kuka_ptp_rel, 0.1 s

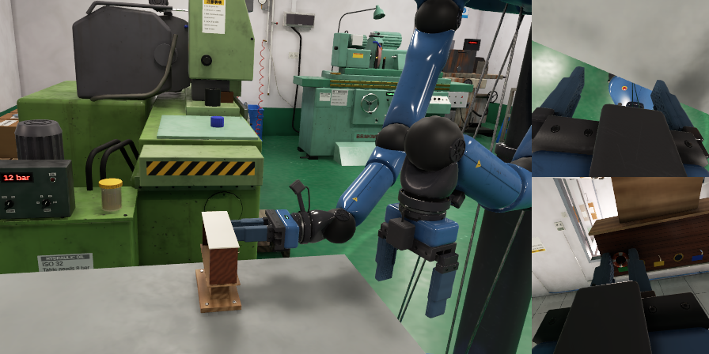R joints -26 25 46 -110 -44 -62, 724 -64 953, 97 -26 0, 26 97 0, 23. L joints 6 28 87 0 -115 -6, 585 269 979, 0 0 -100, 0 -100 0, 94. Torso joints 740. Camera 1055 667 1322, -45 -84 -30, -89 46 5

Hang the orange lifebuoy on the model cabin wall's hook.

R: GRIP(20.8)
